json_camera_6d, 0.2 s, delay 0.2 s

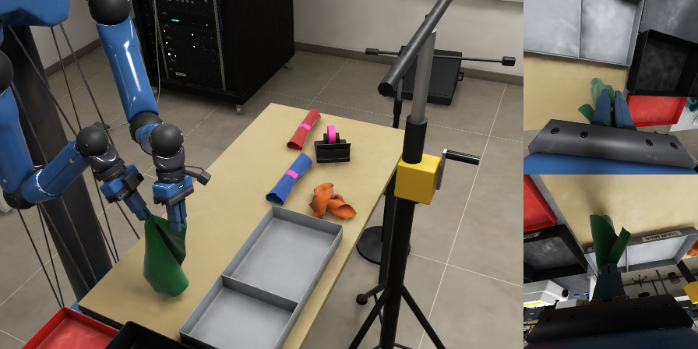R -301 101 1371, 48 81 34, 46 -56 69, 2. L -206 125 1330, 7 93 36, -50 35 -79, 10. Base. Camera 1165, -6 -80 -60
{"right": {"position": [-0.301, 0.101, 1.371], "rotation": [-0.747, 0.173, 0.642, 0.462, -0.559, 0.688], "gripper": 0.002}, "left": {"position": [-0.206, 0.125, 1.330], "rotation": [0.864, 0.124, -0.489, -0.499, 0.347, -0.794], "gripper": 0.010}, "base": [0.000, 0.000, 0.000]}

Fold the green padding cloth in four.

{"right": {"position": [-0.320, 0.124, 1.354], "rotation": [-0.752, 0.170, 0.637, 0.463, -0.552, 0.693], "gripper": 0.000}, "left": {"position": [-0.224, 0.147, 1.312], "rotation": [0.869, 0.144, -0.474, -0.493, 0.340, -0.801], "gripper": 0.005}, "base": [0.000, 0.000, 0.000]}
